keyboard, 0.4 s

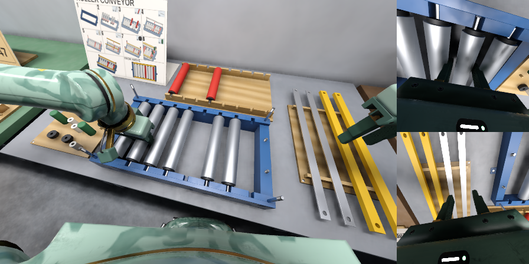R 346 247 143, 0 100 -1, -100 0 6, 43. L -171 359 203, 2 99 15, -97 -1 24, 43. Base. Head 3 57. Camera 403, 0 84 54, 100 0 0

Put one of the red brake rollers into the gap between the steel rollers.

L> a1 r20 w1
